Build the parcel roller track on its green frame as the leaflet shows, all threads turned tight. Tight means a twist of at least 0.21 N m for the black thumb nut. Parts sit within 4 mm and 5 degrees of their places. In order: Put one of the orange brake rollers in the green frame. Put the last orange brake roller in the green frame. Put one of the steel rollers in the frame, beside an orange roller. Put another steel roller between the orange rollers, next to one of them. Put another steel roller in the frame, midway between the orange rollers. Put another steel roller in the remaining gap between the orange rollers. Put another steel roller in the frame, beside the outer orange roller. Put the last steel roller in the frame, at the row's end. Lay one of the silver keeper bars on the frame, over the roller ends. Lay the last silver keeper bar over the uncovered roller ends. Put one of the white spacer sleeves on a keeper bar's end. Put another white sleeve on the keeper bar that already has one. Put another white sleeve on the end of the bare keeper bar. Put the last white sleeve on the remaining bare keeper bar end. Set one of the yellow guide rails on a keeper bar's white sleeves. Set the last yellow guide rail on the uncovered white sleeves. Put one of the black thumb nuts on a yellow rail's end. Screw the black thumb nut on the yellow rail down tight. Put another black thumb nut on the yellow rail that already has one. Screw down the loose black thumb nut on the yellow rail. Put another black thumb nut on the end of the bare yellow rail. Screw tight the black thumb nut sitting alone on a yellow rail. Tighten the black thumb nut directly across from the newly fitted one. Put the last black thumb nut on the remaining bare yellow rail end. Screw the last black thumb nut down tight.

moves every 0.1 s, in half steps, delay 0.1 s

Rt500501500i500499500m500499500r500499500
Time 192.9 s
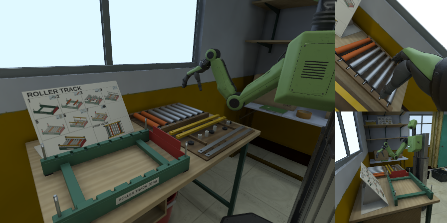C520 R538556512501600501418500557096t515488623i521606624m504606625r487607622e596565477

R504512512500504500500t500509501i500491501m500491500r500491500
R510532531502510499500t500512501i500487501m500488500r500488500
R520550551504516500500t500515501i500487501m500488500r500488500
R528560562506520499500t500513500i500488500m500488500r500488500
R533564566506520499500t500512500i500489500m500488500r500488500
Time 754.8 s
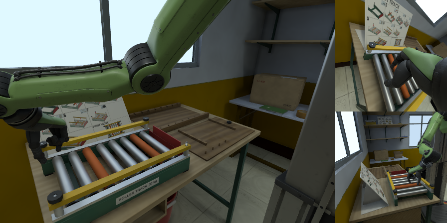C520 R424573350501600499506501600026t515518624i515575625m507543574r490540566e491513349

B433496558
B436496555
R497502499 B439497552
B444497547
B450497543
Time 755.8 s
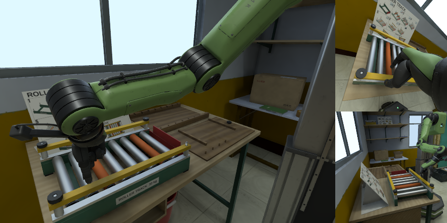C520 R457573335501600500471501596026t515518624i515575625m507543574r490540566e520513357

B495499502
B493499496
B485499490
B476500482
B467500472
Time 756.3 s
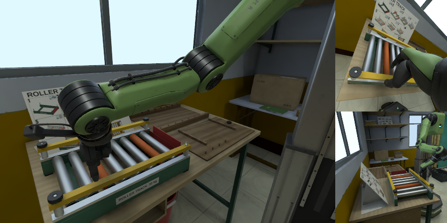C520 R459573339502600500471500596026t515518624i515575625m507543574r490540566e524513362

B458501466
R502498504 B451502460
B445502455
R501500502 B440503452
B437503449
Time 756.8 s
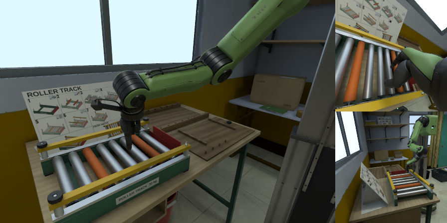C520 R474573377502600500482500598026t515518624i515575625m507543574r490540566e541513392

B433504447
B431504447
R503498501 B430504448
B430504449
B432504450
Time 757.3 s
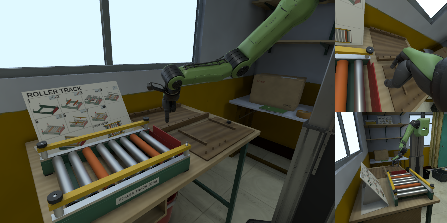C520 R506573433501600500501500600026t515518624i515575625m507543574r490540566e573513434

B435504453
B439504457
B444503462
B450503467
B457502471
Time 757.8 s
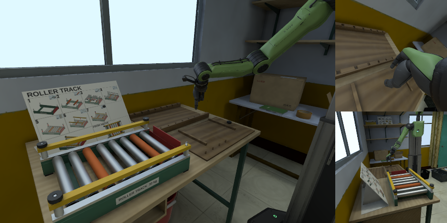C520 R545573479501600499518501598026t515518624i515575625m507543574r490540566e612513469

R498500496 B465502477
B473502483
R496500497 B482501489
B491501497
R495500496
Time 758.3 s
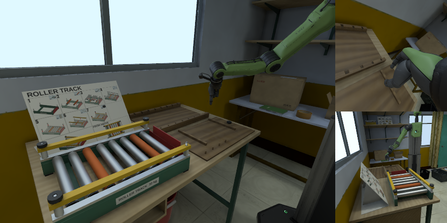C520 R568573499501600499527501596026t515518624i515575625m507543574r490540566e633513483

hold
hold
hold
hold
hold
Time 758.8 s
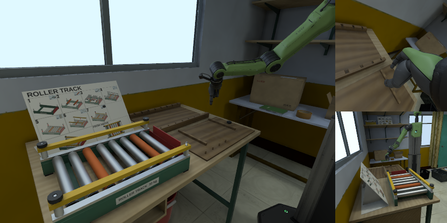C520 R567573498501600499527501596026t515518624i515575625m507543574r490540566e633513483

hold
hold
R502512508500490500500 B500500500
R507522517501480502500
R512530523502472504500
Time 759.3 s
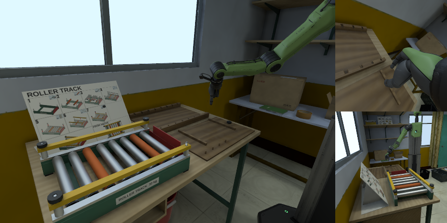C520 R568574499501600499524501597026t515518624i515575625m507543574r490540566e634513484

R513534525502468504500
R512534523501466502500
R511530521501464502500
R515528519501464502500
R517528516501466502500
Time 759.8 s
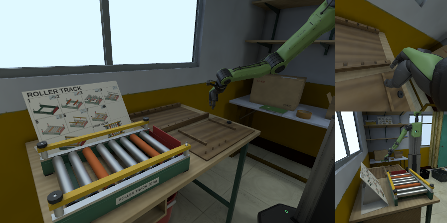C520 R571583506499600500494500600026t515518624i515575625m507543574r490540566e644514490

R518526513501466502500
R518524513502464499500
R519522510502464499500
R522520507500466500500
R524518503500466500500
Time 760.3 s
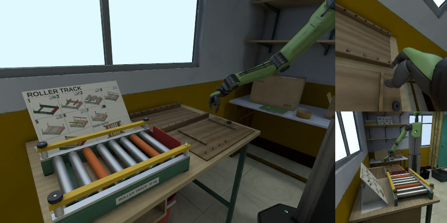C520 R576589510499600501462499592026t515518624i515575625m507543574r490540566e654513497

R524516503502464499500
R526516502502464499500
R526516498500466500500
R529514496500466500500
R531512495500466500500
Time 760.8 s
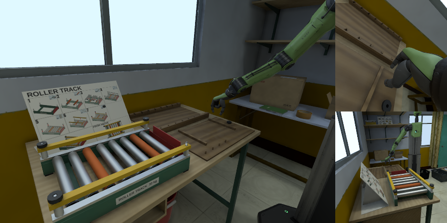C520 R582594510499600502434498575026t515518624i515575625m507543574r490540566e664510504

R532512492499464498500
R534510491499464498500
R537508489499466498500
R538508487499466498500
R540506486499466498500
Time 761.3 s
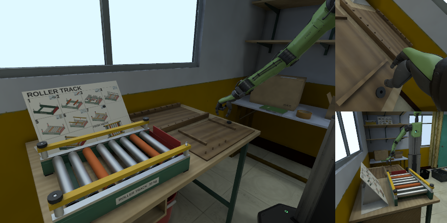C520 R591597509500600502413499549026t515518624i515575625m507543574r490540566e672506510

R540504486497466499500
R535502486497470499500
R530502489497478499500
R517500493498488501500
hold
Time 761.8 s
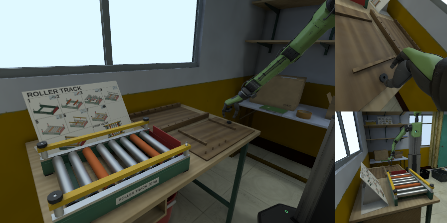C520 R601598505500600500403500523026t515518624i515575625m507543574r490540566e678501514

R502500499500500500500
hold
R503502501
R501512502500502500500
R501522502
R500530500500502500500
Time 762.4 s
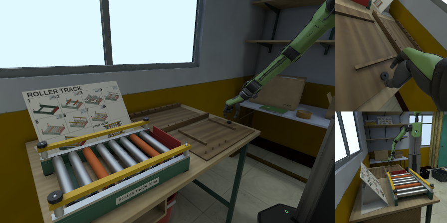C520 R602599505500600500402500521026t515518624i515575625m507543574r490540566e679501514

R499532498
R499528498
R500520500
R500510500500502500500
hold
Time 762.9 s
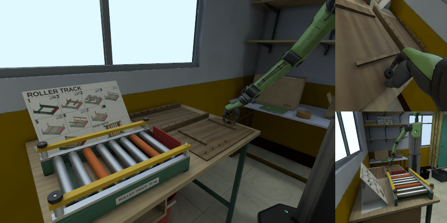C520 R602606505500600500402500522026t515518624i515575625m507543574r490540566e678507508

hold
Rt500504500i500495500
hold
Rt500504500i500495500
Rt500503500i501494500
